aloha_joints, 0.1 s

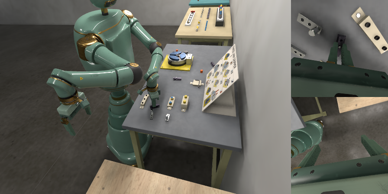R joints 83 17 78 118 39 139 -7, 162 -580 274, 0 0 -100, 0 -100 0, 110. L joints 60 -14 -92 69 89 -102 -32, 339 -148 28, 0 -1 -100, -52 85 -1, 11. Torso joints 419. Base. Camera 635 -972 805, -30 72 -63, 95 31 -10
[1.056, -0.250, -1.598, 1.202, 1.557, -1.782, -0.555, 0.10, 1.448, 0.300, 1.353, 2.056, 0.674, 2.430, -0.122, 1.00, 0.419, 0.000, 0.000, 0.000]

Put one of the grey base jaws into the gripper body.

[1.056, -0.249, -1.598, 1.207, 1.559, -1.784, -0.560, 0.00, 1.448, 0.300, 1.353, 2.056, 0.674, 2.430, -0.122, 1.00, 0.419, 0.000, 0.000, 0.000]
